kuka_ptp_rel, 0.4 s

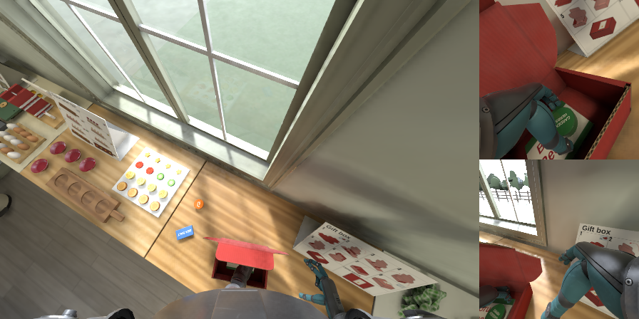R joints -33 78 -84 124 93 69 -9, 12 -253 220, 18 51 -84, 94 -34 0, 96, tips 15 -12 123, 24 106 124, 6 106 125, -10 41 66. L joints -33 16 -61 88 115 38 -112, 28 -41 32, 0 0 -100, -85 53 0, 72, tips 15 -5 125, 23 -92 125, 6 -92 125, -10 -40 65. Torso joints 676. Base. Head 0 69. Camera 216 0 964, 36 0 -93, 0 -100 0

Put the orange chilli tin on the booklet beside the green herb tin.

L: PTP_REL {A1 -0.40, A2 17.10, A3 1.48, A4 20.07, A5 28.04, A6 -2.74, A7 -10.68}
L: GRIP(67.5)
L: SET_thumb({thumb_x 0.1, thumb_y 1.3, thumb_z 0.1})
L: SET_index({index_x 0.9, index_y 1.3, index_z 0.0})
L: SET_middle({middle_x 0.0, middle_y -0.4, middle_z 0.7})
L: SET_ring({ring_x 0.0, ring_y 0.0, ring_z 0.3})
